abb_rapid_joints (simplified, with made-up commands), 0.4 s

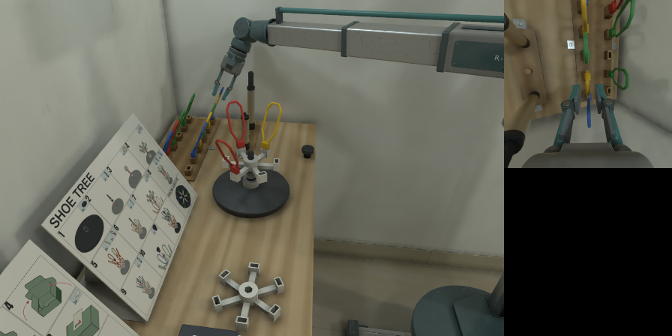R joints 30 84 233 235 26 -72 52, 941 -396 160, 39 26 -88, 92 -1 40, 24. Torso joints 705. Base. Camera 652 834 749, 12 -80 -59, -99 -14 -1
MoveAbsJ [29.6,83.5,233.4,235.0,26.4,-72.1,51.7], v10, fine, tool0;
g_MoveTo 24.0;
Set_torso [705.2];
Set_base [0.0,0.0,0.0];

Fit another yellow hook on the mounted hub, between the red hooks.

MoveAbsJ [29.3,82.8,235.3,236.9,26.4,-71.3,51.7], v40, fine, tool0;
